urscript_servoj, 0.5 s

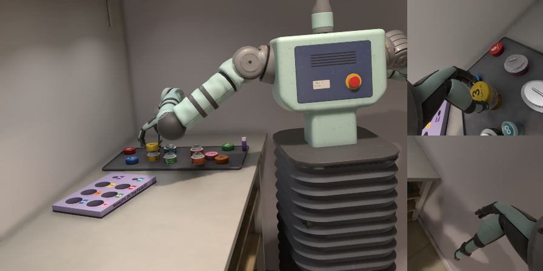R joints 53 51 -48 143 88 -135 132, 379 -136 163, -1 0 -100, 100 0 -1, 81, tips 13 -10 103, 18 89 104, 3 90 105. L joints -10 55 17 113 63 -122 126, 319 579 66, 0 1 -100, -12 -99 -1, 41, tips 13 -12 105, 20 -66 105, 4 -64 105. Torso joints 255. Base. Camera -1451 465 544, 97 -5 -25, -7 -99 -8
servoj([0.9205, 0.8967, -0.8425, 2.5016, 1.5309, -2.3542, 2.3017]) # right
rq_move(0) # right
set_thumb([0.013, -0.010, 0.103]) # right
set_index([0.018, 0.089, 0.104]) # right
set_middle([0.003, 0.090, 0.105]) # right
servoj([-0.1726, 0.9552, 0.2974, 1.9697, 1.0911, -2.1282, 2.1919]) # left
rq_move(127) # left
set_thumb([0.013, -0.012, 0.105]) # left
set_index([0.020, -0.066, 0.105]) # left
set_middle([0.004, -0.064, 0.105]) # left
set_torso([0.255])
set_base([0.000, 0.000, 0.0000])

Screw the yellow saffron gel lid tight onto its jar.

servoj([0.9212, 0.8956, -0.8428, 2.4999, 1.5311, -2.3543, 2.3010]) # right
servoj([-0.1749, 0.9392, 0.2638, 1.9422, 1.0297, -2.0652, 2.1705]) # left
rq_move(174) # left
set_thumb([0.017, -0.050, 0.091]) # left
set_index([0.018, -0.043, 0.099]) # left
set_middle([0.004, -0.044, 0.098]) # left
